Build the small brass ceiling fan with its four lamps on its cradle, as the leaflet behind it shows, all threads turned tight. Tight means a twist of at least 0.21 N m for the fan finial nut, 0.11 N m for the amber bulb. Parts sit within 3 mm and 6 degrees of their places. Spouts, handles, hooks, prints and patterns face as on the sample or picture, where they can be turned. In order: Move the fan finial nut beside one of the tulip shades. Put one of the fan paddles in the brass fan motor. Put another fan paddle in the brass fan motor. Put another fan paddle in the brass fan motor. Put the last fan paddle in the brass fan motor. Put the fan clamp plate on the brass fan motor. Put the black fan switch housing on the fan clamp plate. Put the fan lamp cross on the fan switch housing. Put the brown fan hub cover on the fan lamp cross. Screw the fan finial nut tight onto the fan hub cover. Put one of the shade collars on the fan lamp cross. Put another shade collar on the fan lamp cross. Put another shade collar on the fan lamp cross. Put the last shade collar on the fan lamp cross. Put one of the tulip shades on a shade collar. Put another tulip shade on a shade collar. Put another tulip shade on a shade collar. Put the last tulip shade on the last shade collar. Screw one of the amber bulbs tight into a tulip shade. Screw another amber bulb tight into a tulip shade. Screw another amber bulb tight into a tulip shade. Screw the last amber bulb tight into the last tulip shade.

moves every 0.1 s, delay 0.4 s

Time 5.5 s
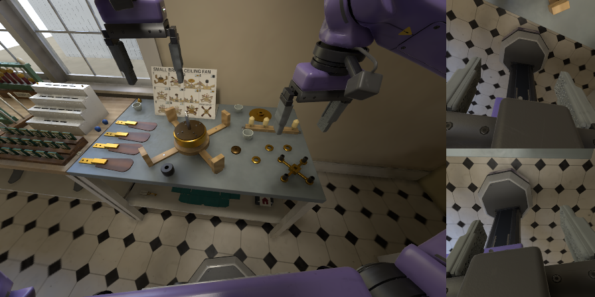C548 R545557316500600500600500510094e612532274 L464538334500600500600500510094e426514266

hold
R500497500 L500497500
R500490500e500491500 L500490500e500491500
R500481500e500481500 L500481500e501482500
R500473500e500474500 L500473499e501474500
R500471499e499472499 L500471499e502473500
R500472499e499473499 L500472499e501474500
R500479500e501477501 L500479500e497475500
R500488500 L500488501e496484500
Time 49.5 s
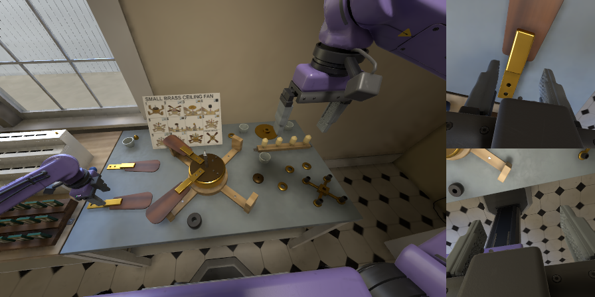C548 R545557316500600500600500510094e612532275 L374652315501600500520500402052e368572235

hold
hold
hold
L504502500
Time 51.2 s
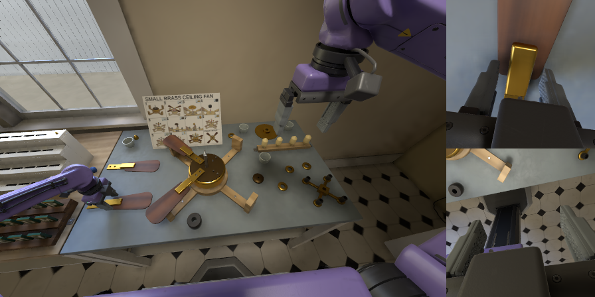C548 R545557316500600500600500510094e612532274 L377666315500600499511499401052e370568244

L500499500500500500490
L500498500500500500490
L501493500500500500490
L502485500
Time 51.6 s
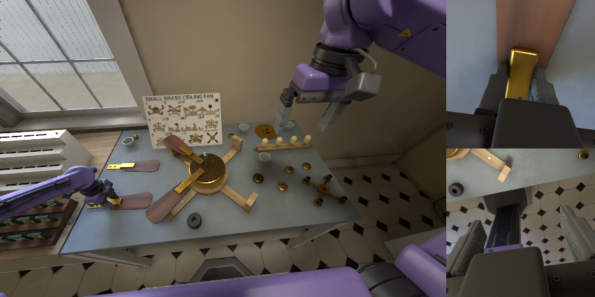C548 R545557316500600500600500510094e612532275 L378668315500600500511500401030e370568245

L507470501500501500500
L512456502500502500500
L520443503500504500500e497502482
L527438503500506500500
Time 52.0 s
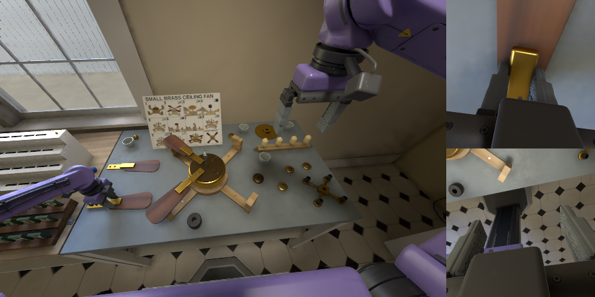C548 R545557316500600500600500510094e612532274 L378666315500600500511500401030e370568244

L535441504500507500500
L542449506500509500500
L553463508499511499500
L562475509499513499500
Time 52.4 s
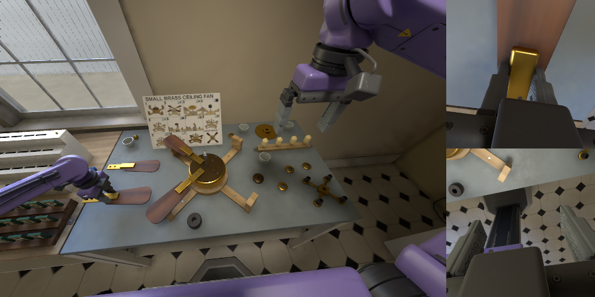C548 R545557316500600500600500510094e612532275 L382651316500600500508500400030e369568239

L569486509499514499500
L572492509500515500500e521469542
L573496509500515499500
L574499509500515499500
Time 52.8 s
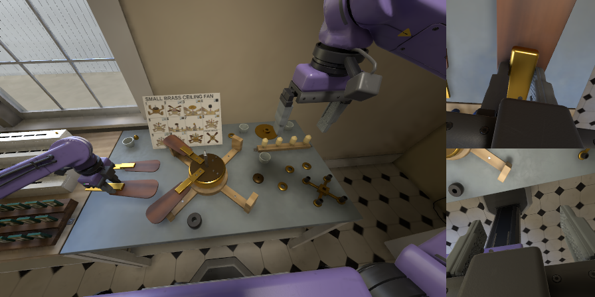C548 R545557316500600500600500510094e612532275 L398634319500600500497500400030e370563240

L574500510500515499500
L575500510500516499500e539483547
L575499510500516499500e541489545
L575499510501516498500e543494543
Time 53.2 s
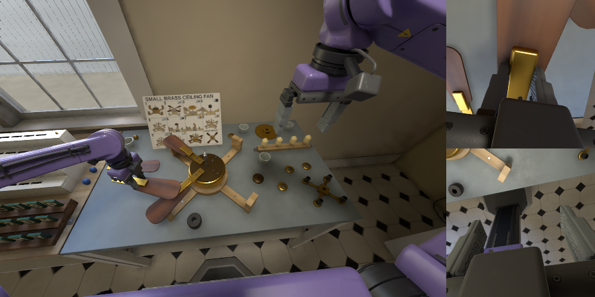C548 R545558316500600500600500510094e612532274 L422632322499600499479499402030e377551254

L574499509501515498500e547496541
L574500509500515498500e549499538
L571500509500515499500e551502534
L567500509500514499500e549505530
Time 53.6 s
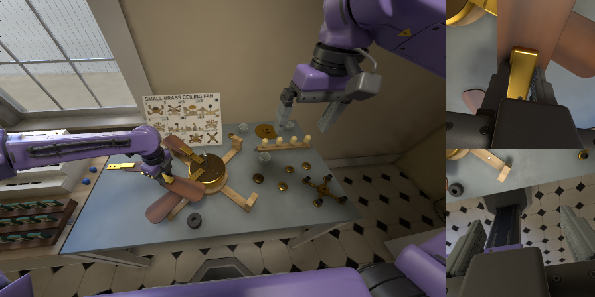C548 R545557316500600500600500510094e612532274 L448631326499600499461499408030e390544271

L554500507501511499500
L538501505500508499500
L521501502
hold
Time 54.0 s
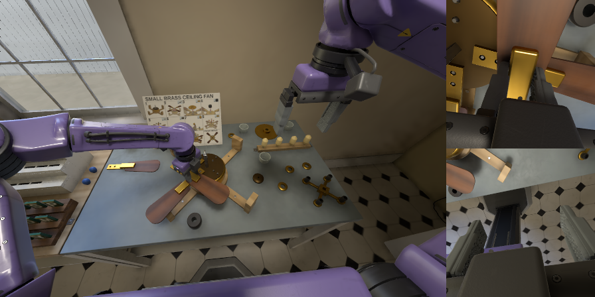C548 R545557316500600500600500510094e612532274 L473631330499600499445499416030e407543285

hold
hold
hold
L505500497
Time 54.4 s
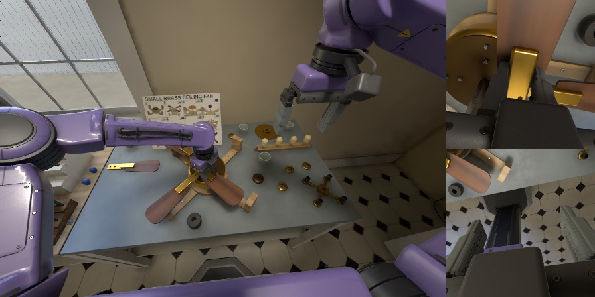C548 R545558316500600500600500510094e612532274 L485632331499600499438499422030e419544292

L510501494
L521502487
L529503483
L536504481
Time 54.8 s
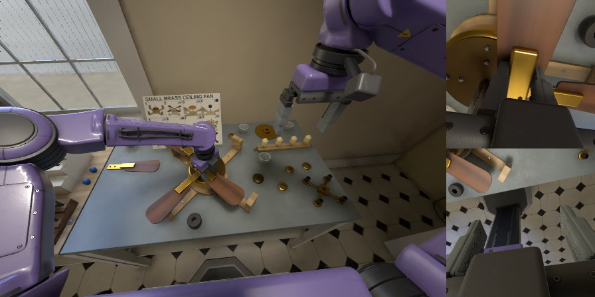C548 R545558316500600500600500510094e612532274 L486632331500600499438499422030e419544292

L538506485e528504507
L535509494500500499500
L530511504
L523511510
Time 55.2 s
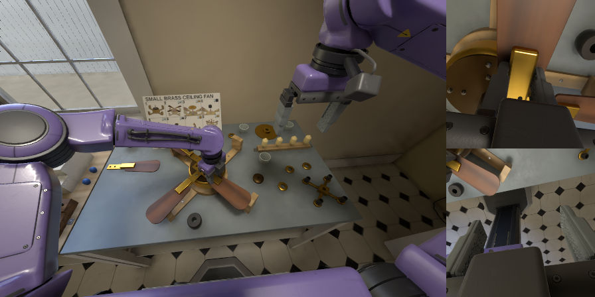C548 R545558316500600500600500510094e612532274 L492633328500600499438499422030e424544293

L517510512
L511510509
L506509506
L502509503
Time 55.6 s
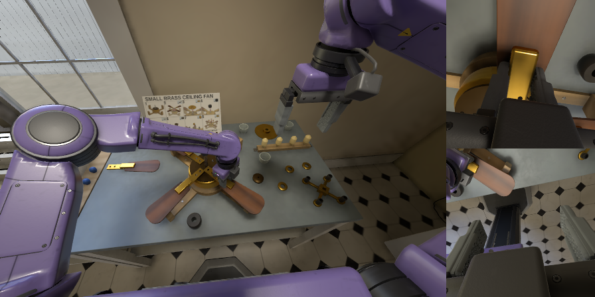C548 R545557316500600500600500510094e612532274 L505636326500600499438499422030e434545296

L500509501
L500508500
L500505500
L500502500
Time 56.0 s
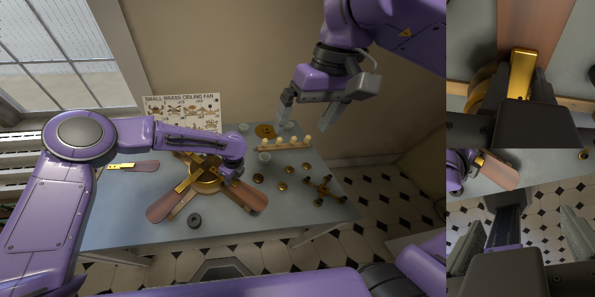C548 R545557316500600500600500510094e612532274 L509640329500600500438500422030e439549298

hold
hold
R502506505499495500500 L500500500500500500522
R505513513498489499500
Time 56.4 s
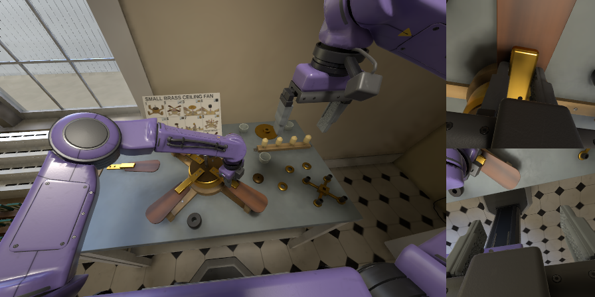C548 R545557316500600500600500510094e612532274 L509642329500600500438500422030e440551298

R510526525496479499500 L500500500
R514536536494471498500 L500499500
R518544544493464497500e498531532 L499494500
R520548547493461496475e495533533 L497487500
R520549548493460495500 L486479500500498500500
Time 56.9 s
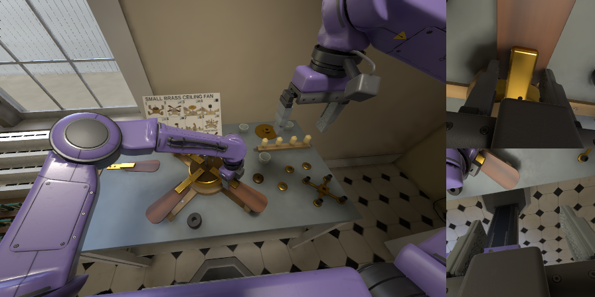C548 R546559318500600499599500515094e612533276 L509642329500600500438500422052e440551298

R520550549494460494500e489527528 L472477499500496500500
R520549549495459493500e486524526 L452482500500493500500e457484489
R520549550496459493500e486524524 L436491499500491500500e446488485
R521549551497459492500e485529523 L425497500500490500500e439492481
